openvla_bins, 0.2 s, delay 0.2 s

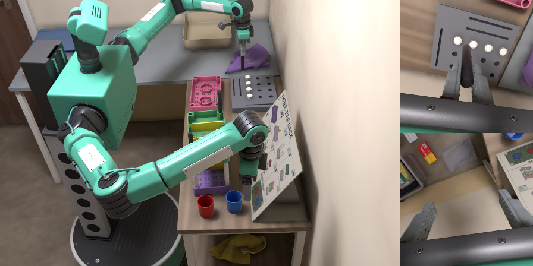R 141 142 1211, 6 74 67, 21 -67 72, 88. L 187 -353 1858, 8 73 68, -5 -67 74, 15. Base. Camera 1269, -7 -74 -67

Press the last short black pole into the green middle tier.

128 128 128 128 128 128 204 107 144 101 128 128 128 0 128 128 128
